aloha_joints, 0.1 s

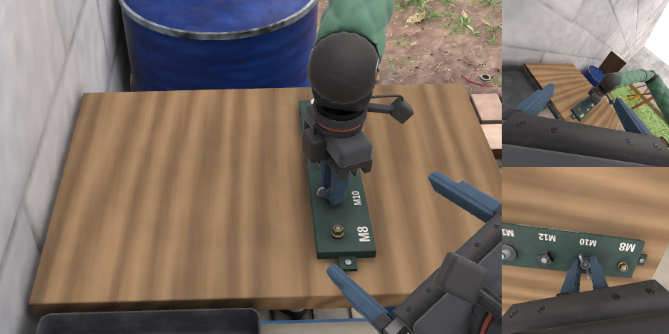R joints 115 55 -122 120 97 -74 52, 661 -270 886, 0 0 -100, -14 99 0, 19. L joints 49 29 -24 119 -94 64 11, 726 32 1135, 26 -94 -23, -86 -33 40, 110. Torso joints 559. Camera 932 389 1575, -16 -72 -68, -97 24 -1
[0.847, 0.505, -0.419, 2.069, -1.640, 1.123, 0.200, 1.00, 2.015, 0.959, -2.128, 2.100, 1.692, -1.288, 0.915, 0.17, 0.559]

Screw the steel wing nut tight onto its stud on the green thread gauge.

[0.847, 0.505, -0.419, 2.069, -1.640, 1.123, 0.200, 1.00, 2.029, 0.953, -2.146, 2.098, 1.701, -1.276, 1.356, 0.00, 0.559]
